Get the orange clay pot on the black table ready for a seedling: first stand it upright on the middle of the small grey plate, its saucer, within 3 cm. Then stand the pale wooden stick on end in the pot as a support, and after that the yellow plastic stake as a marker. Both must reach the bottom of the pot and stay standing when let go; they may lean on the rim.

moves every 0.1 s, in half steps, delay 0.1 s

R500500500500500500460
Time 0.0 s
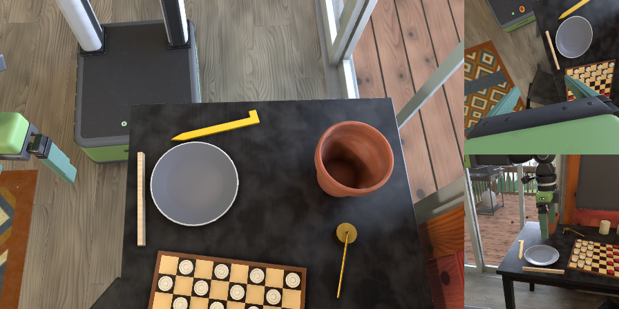C569 R424654301506600493600493493110e418587331

R512500498500504500500
R528500496500510500500
R557500488497518499500
R586498485497526497500
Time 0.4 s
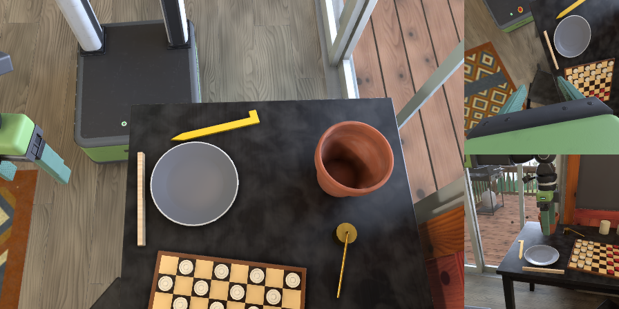C569 R425654301506600493599493491078e419587331

R605498484497532497500
R620498486496536495500
R624498491496538495500
R630498495495540493500
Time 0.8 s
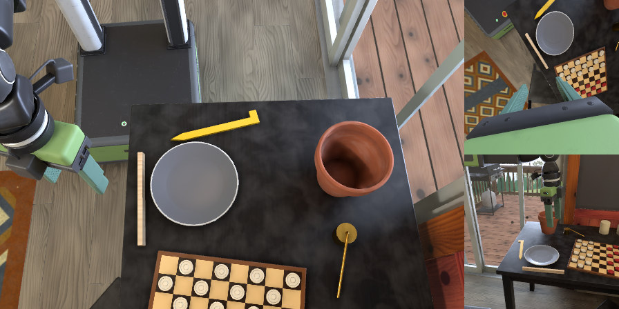C569 R444654298506599489595492472070e433587330

R630498503497540492500
R633498504497538491500
R630498509497538491500
R627498513497538491500
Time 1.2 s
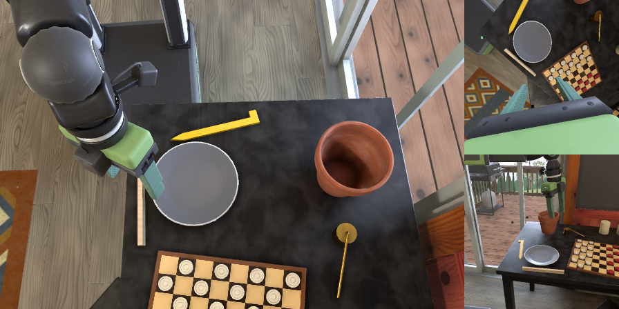C569 R466654298506599486586487450070e452587331

R630496520498536488500
R629496523498536488500
R626496526498536488500
R624496528498536488500
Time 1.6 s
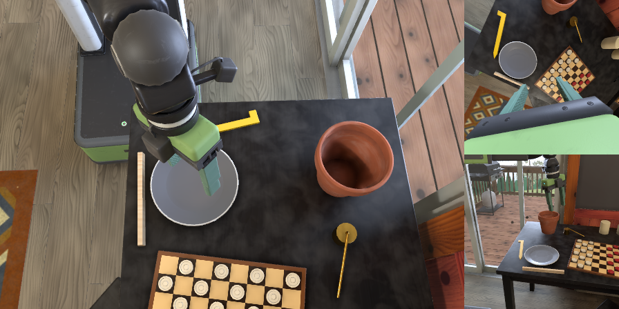C569 R489653301509598482572482433070e469587334

R625496537500534487500
R626496539499534485500
R625496543501534485500
R622496546501534485500
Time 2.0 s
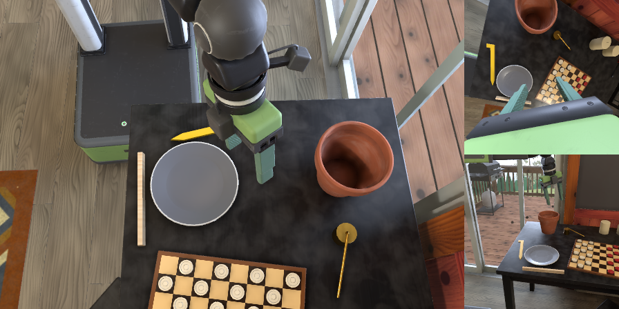C569 R510653307511597479555477420070e486587340

R619496549501532485500
R618496554501532485500
R616496559503532484500
R613496562503532484500
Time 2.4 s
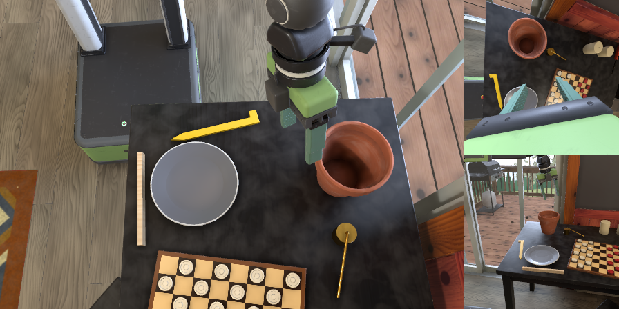C569 R531652315515596477536473411070e502587348

R612496567505532483500
R611496569505530483500
R605494569505528483500
R593496567505526485500
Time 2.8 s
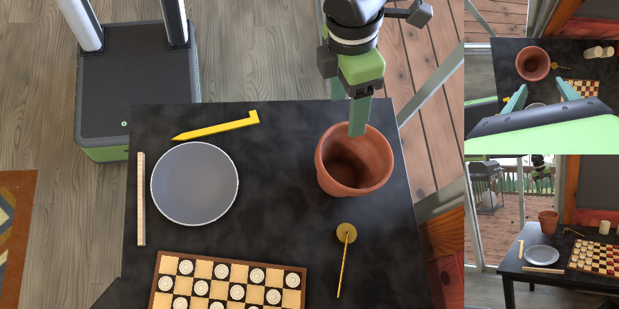C569 R548651325519595476518473406070e517587358

R575496556504522488500
R559498547505518490500
R541498532504512492500
R524498521
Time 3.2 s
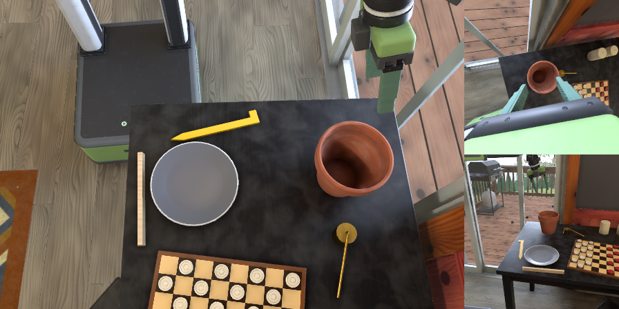C569 R563651336523594475501474403070e528587367

R512500511
hold
R504498499499500498500
hold
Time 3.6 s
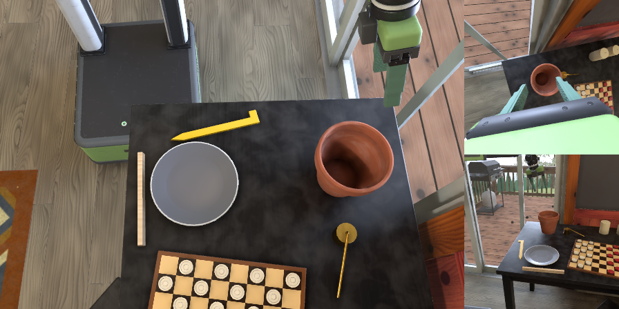C569 R566650338523594476499475403070e530587369

hold
hold
R498502501
R498508501
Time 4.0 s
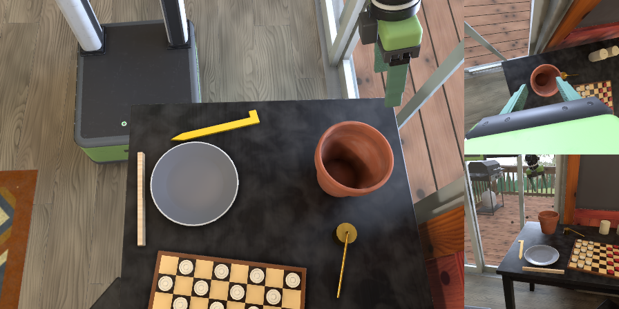C569 R566650338524594475499475403070e530587369

R500520500e502520499
R500536500e502536499
R500552500e503548497
R500566500e506554494
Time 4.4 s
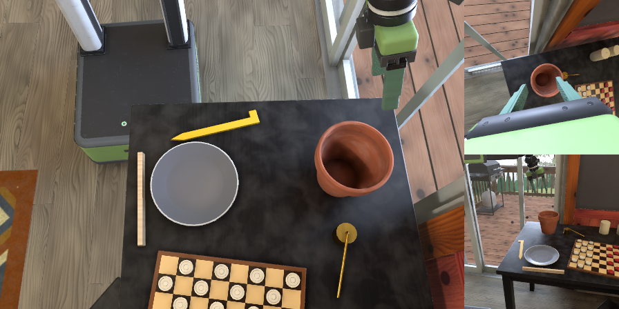C569 R566654338524594475499475403070e530590369

R500570500e508556493
R499570498e506556494
R499566498e503556497
R500566500e503556497
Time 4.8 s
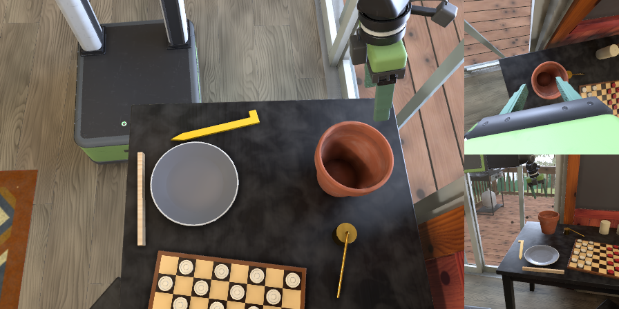C569 R566665338523594476500476403070e530600368

R500568500e504556499
R500568500e504556499
R500566500e502556499
R500566500e502556499
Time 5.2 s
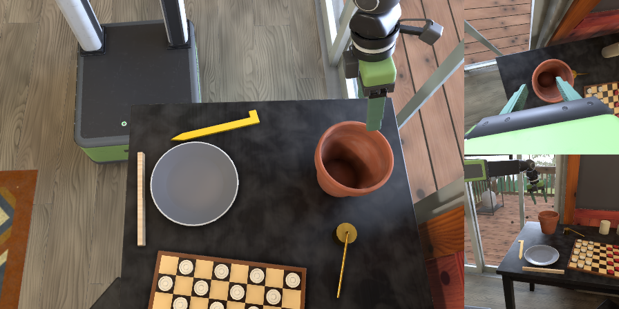C569 R566675338523594476500476403070e530610368

R500566500e502556499
R500560500e500556500
R500550500e495552504
R500532500e497534503
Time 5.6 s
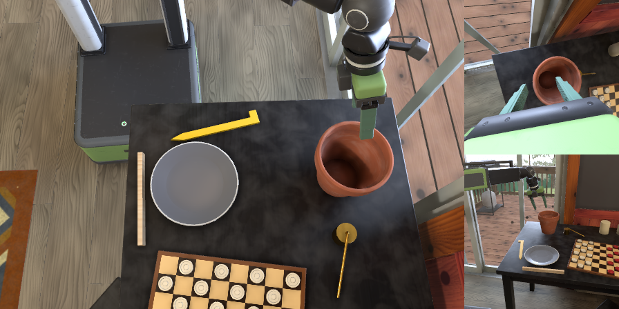C569 R566683338523594476500476403070e530620368

hold
hold
hold
R500500500
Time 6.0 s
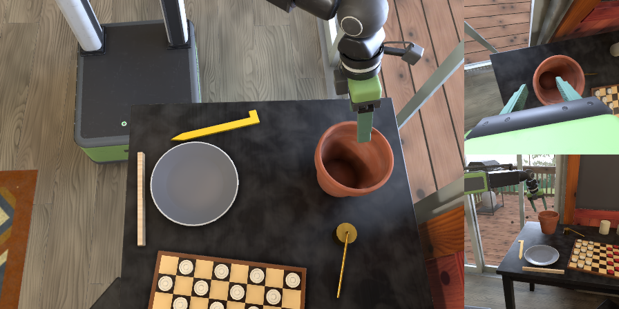C569 R566687338524594475499475403070e529624369

R500510500e502510499
R500526500e502524499
R500544500e501542497
R500560500e504552494
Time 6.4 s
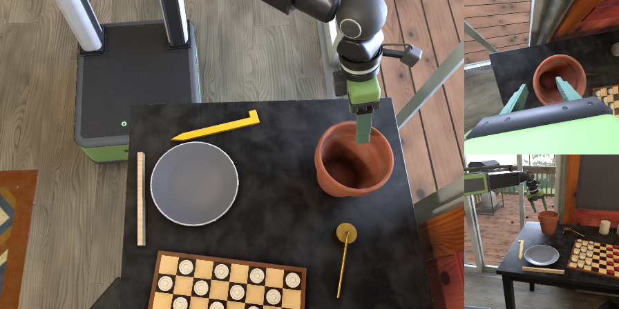C569 R566689338524594475499475403070e530626369

R500572500e509556490
R499570498e508556493
R499568498e505556496
R500568500e503556497
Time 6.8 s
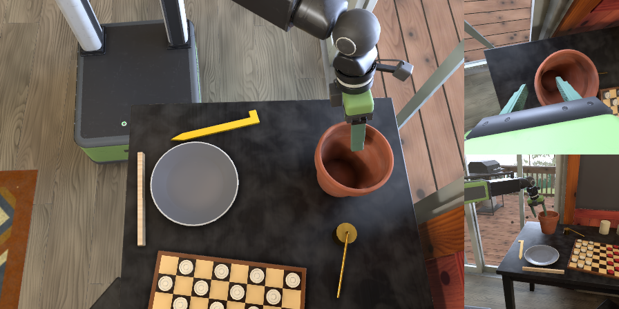C569 R566700338523594476500476403070e530635368

R500566500e502556499
R500560500e499556503
R500546500e496550506
hold
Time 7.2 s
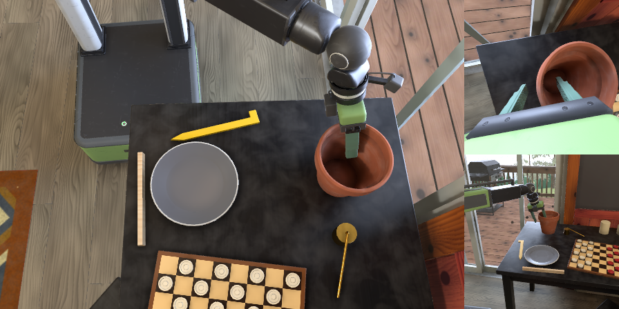C569 R566710338523594476499475403070e530645368

R500510500
hold
hold
hold
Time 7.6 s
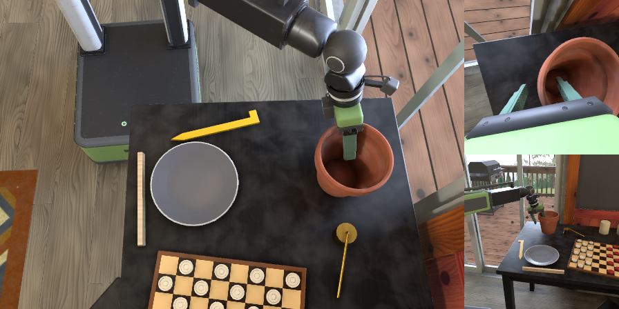C569 R566712338524594475499475403070e530649369

R501500496
R501500491500500500460
R502500493500500500460
R501500496500500500460
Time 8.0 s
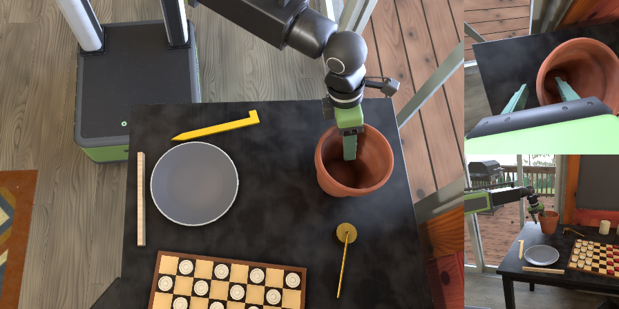C569 R566712337524594475499475403066e530649369

R500500500500500500460
R500500500500500500463
hold
R499500498
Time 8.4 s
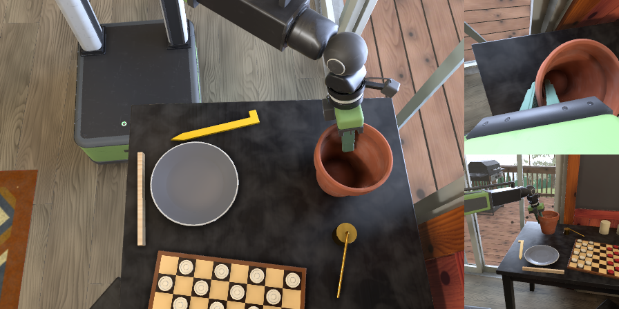C569 R566712337524594476499475403017e530649368

hold
hold
hold
R501494497
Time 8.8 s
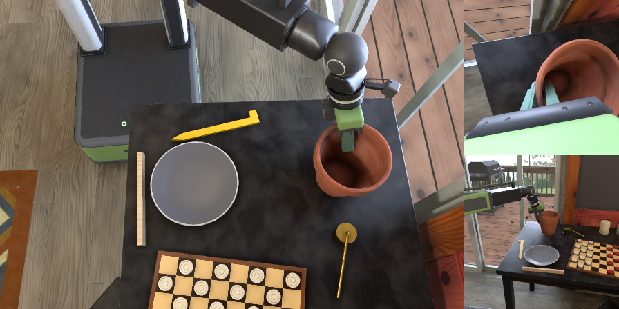C569 R566712337524594476499476403017e530649368

R501482497e497482503
R501462497e496466506
R498444501e496450508
R496436501e497444510
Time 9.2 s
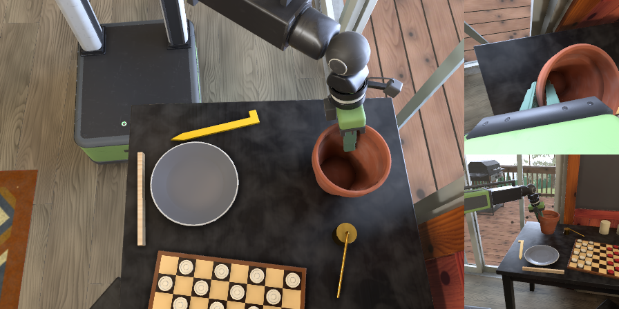C569 R566709337524594477499477403019e530647367

R498444501e500448511
R498454501e501464510
Re501482508
R499488503
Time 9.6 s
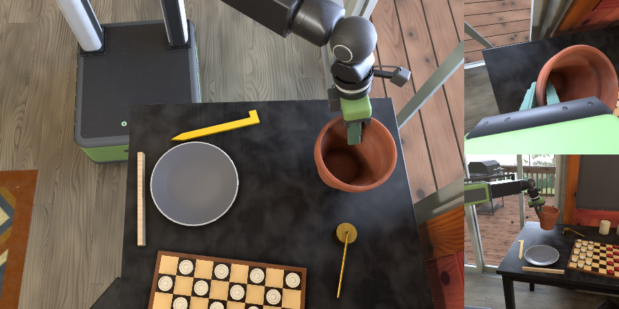C569 R566700337524594477499477403019e530638367

R500494500494500500500
R499496503
R499496503
R494498502494500502500
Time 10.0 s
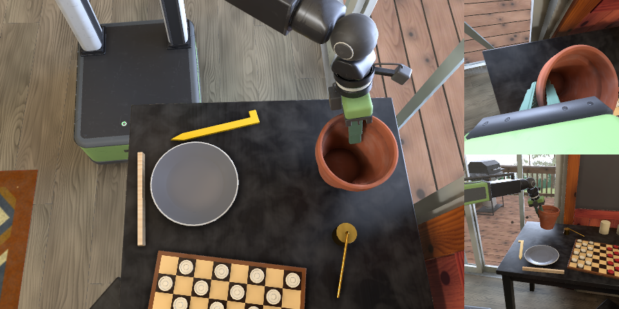C569 R566700337524594477499476403019e530637368

R494498500494502502500
R480498498494506502500
R468494494494512500500
R443494488492520501500
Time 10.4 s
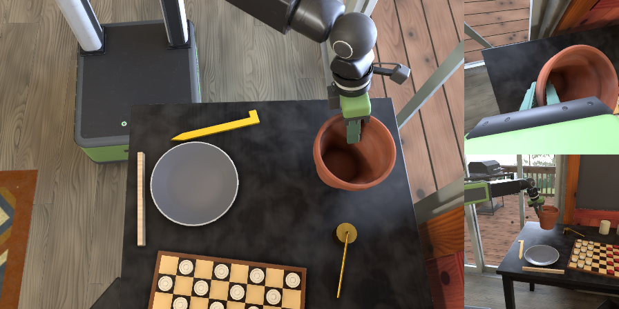C569 R565700337524594476498476403019e529637368

R422494489492526503500
R402496488493532505500
R391496485493538505500
R390494481492540503500
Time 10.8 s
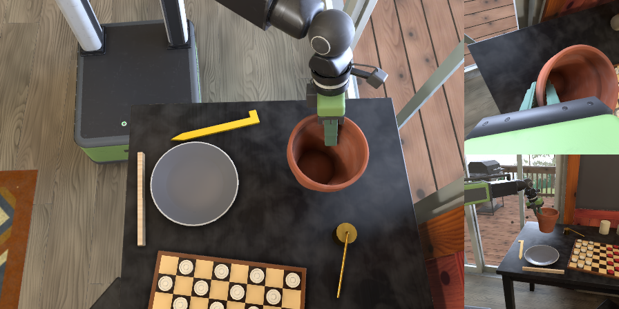C569 R552700335518594471482474405019e521637370

R387494480492542503500
R383496482493542505500
R383496480493542505500
R385494479493540505500
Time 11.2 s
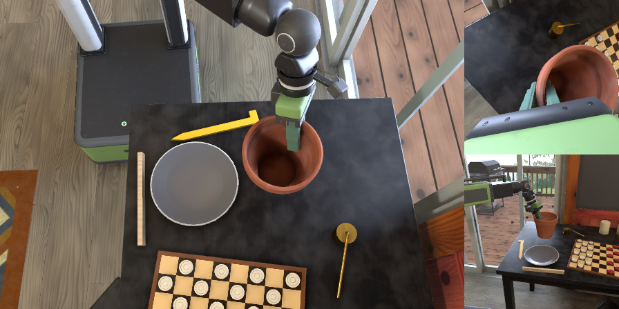C569 R532700332509593465459472413019e509637371

R384494477493540505500
R382494478494540506500
R383492475494540506500
R392492476494536506500
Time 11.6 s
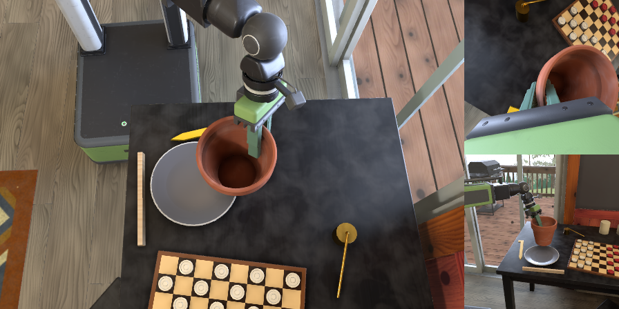C569 R513699328500593463439470426019e496637371

R404492479494532506500
R423494485496526506500
R441494489496520506500
R463494492
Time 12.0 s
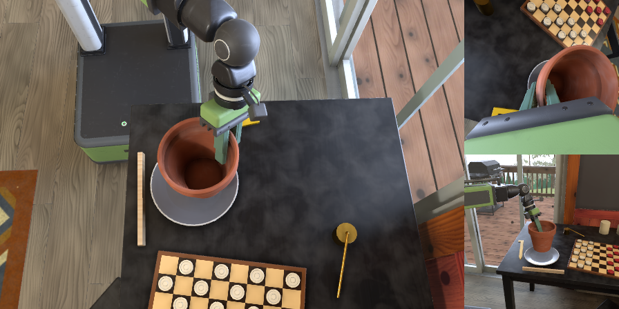C569 R497699325492592462427469439019e487637369

R478496497498506505500
hold
R498496501
R500494500498500505500
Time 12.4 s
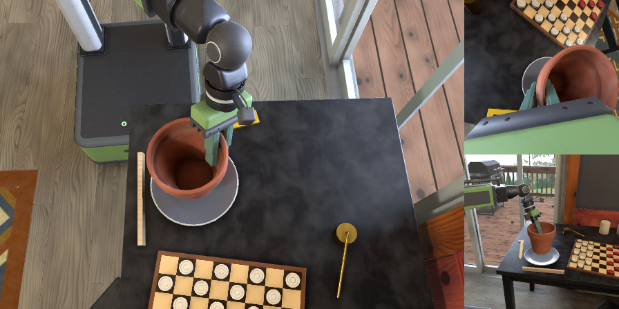C569 R493699324490592463425468442019e484637368

R502494499
hold
R499496503499500504500
R499502503e503508501
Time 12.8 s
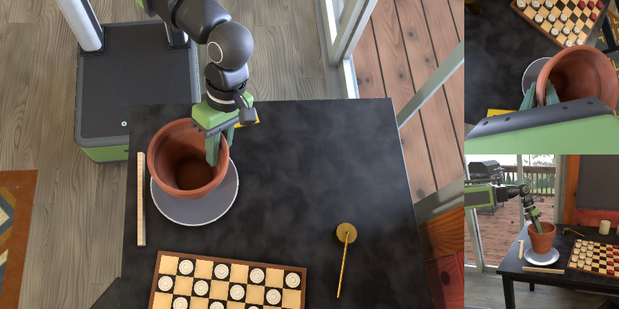C569 R493699324489592462425468442019e484637368

R499516503e501522502
R498532501498500505500e503536501
R498546501e500548500
R498548501e501554504
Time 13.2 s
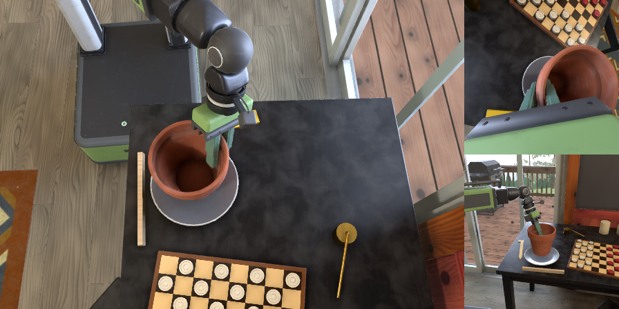C569 R493703324489592463425468442019e484640368

R498538501e502546506
Re500526500
hold
hold
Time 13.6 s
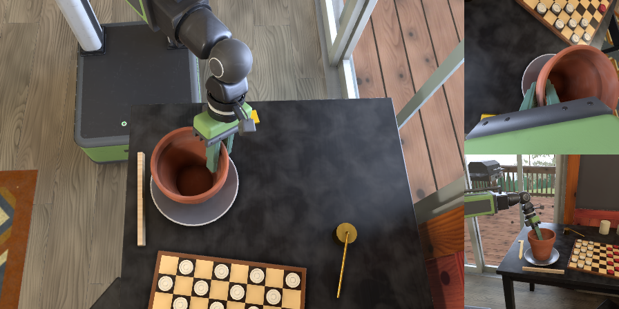C569 R493709324489592463425467442018e484647368

R499502498500500500540
R497502499500500500540
R499502498500500500540
R503502501500500500528
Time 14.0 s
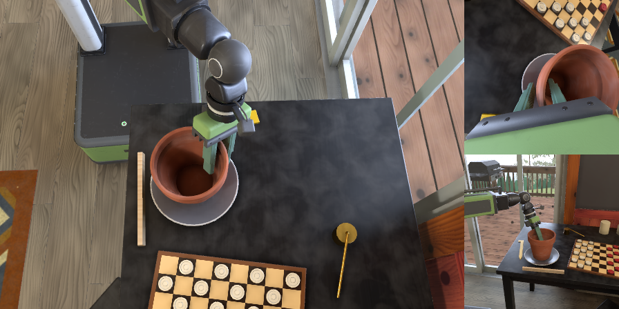C569 R493709324489592463425468442041e484647368

hold
hold
R500500500
hold
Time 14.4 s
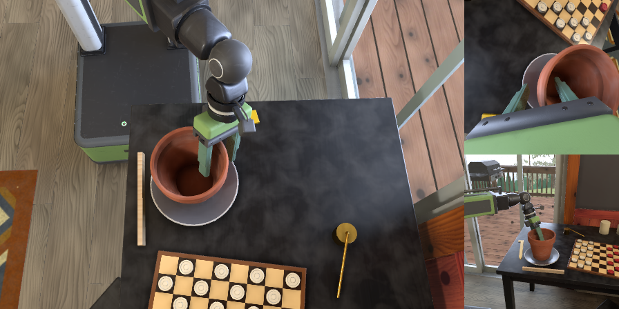C569 R493709324489592463425468442062e484647368

hold
R497498499
R497488499e500490500
R497474499e500474500
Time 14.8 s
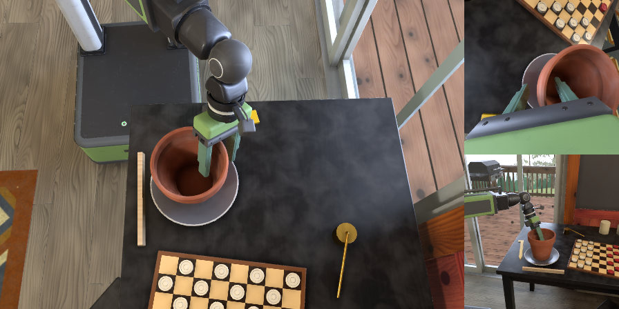C569 R493709324489592463425468442062e484647368

R500454500e501460504
R500438500e502448506
R500430500e503444509
R500432500e502444506
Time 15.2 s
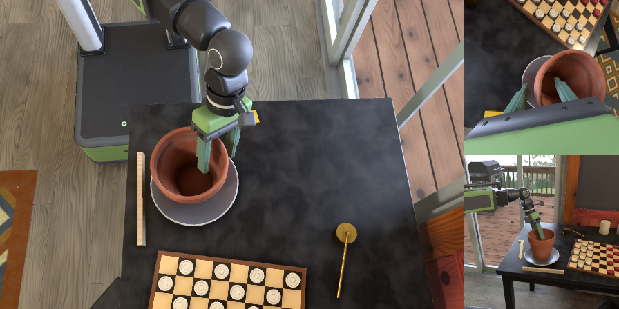C569 R493703324489592462425467442062e484642368

R500432500e503444503
R500434500e503444501
R500436500e503444501
R500442500e501444496
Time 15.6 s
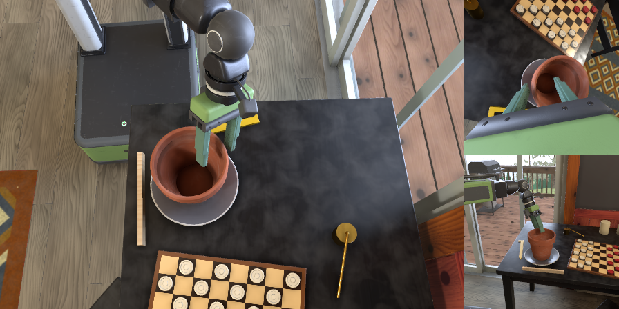C569 R493692324489592461425466443062e484632369

R500456500e499452492
hold
hold
hold
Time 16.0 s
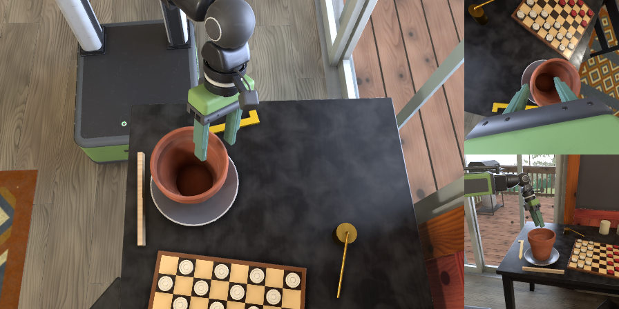C569 R493685324489592463425468442062e484623368

R491496482495502498479
R482494462491506493500
R468492439489512487500
R460494427491516482500
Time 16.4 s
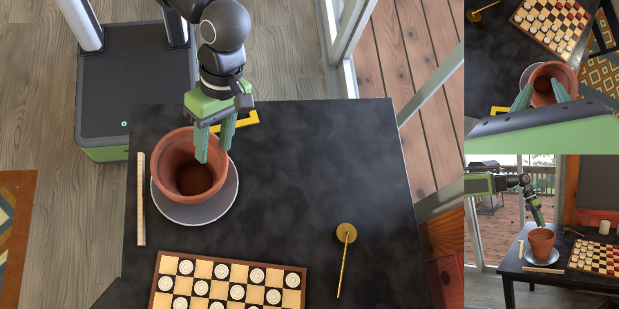C569 R491684320490591461423468445041e483623367

R449496416493522479500
R442498414496526478500
R434500413499530479500
R426506422504532482500
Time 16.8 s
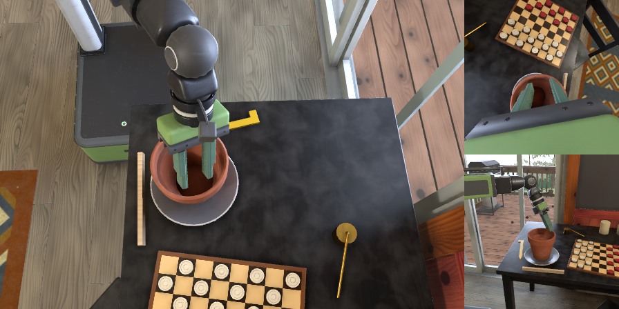C569 R484684308496591458415475454041e473623357

R422508430507532483500
R422510440511532483500
R418512448514532485500
R417514457517530488500
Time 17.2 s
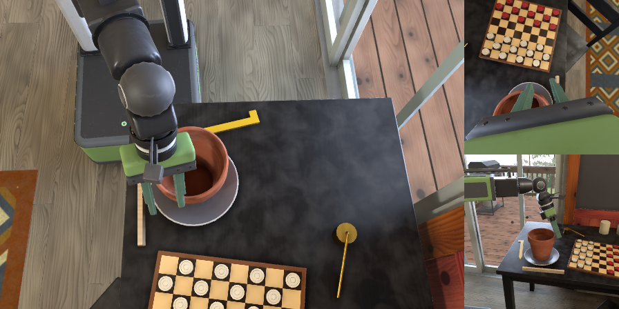C569 R471685296498593462405486471041e462623344

R420514465518528490500
R429512474518524491500
R445510483516518492500
R463508492514512493500
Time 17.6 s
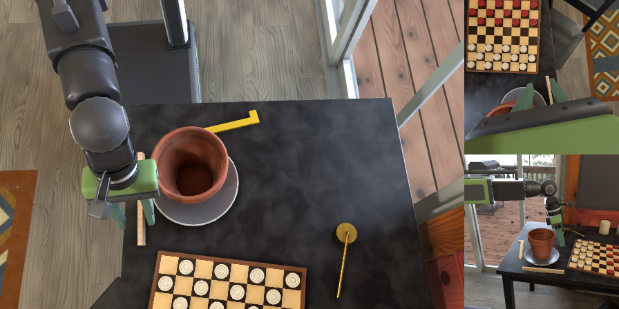C569 R456688289500596473401497488041e450623332

R475504494509508497500
R486502496506504498500
hold
R498500501502500499500
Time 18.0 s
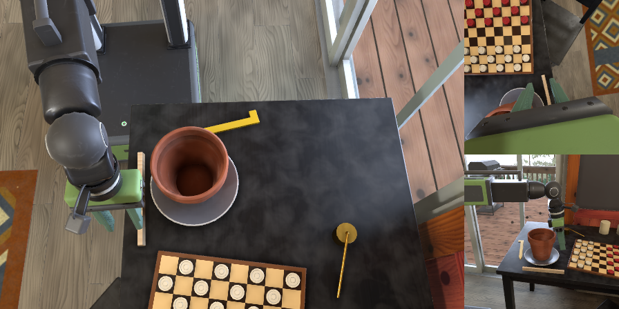C569 R452689288501598479400500492041e444623327

R501500502
hold
hold
R500500500
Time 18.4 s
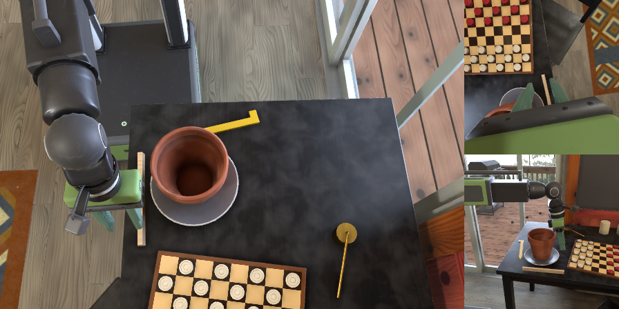C569 R452689288502598479400500492041e444623326

R498508501e500508500
R498520501e500520500
R500538500e500536500
R500554500e501548496
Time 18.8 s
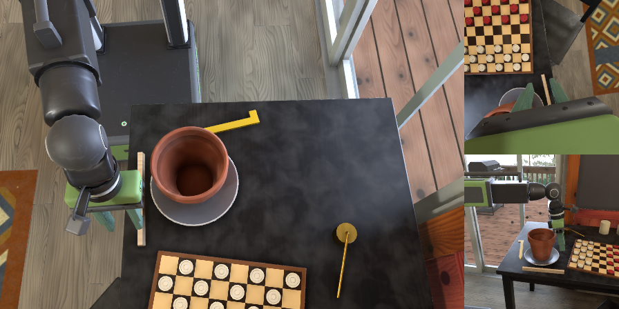C569 R452690288502598479400500492041e444624326

R500568500e502556493
R500570500e502556493
R499570498e502556495
R500568500e501556497
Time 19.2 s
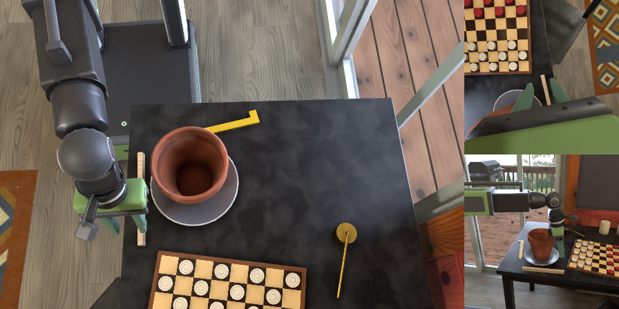C569 R452700288502598480400500492041e444633326

R500568500e501556497
R500566500e500556500
R500568500e501556497
R500568500e501556497
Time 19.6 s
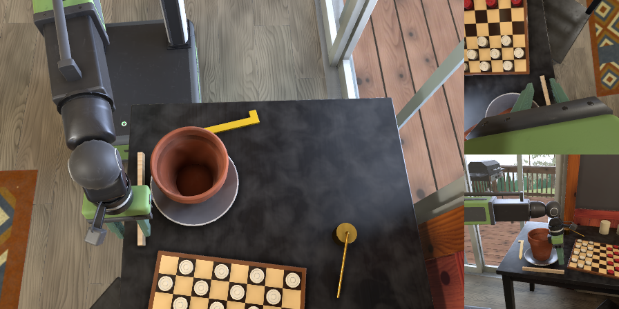C569 R452709288502598480400500492041e444643326

R500562500e501556502
R500550500e500550506
hold
hold
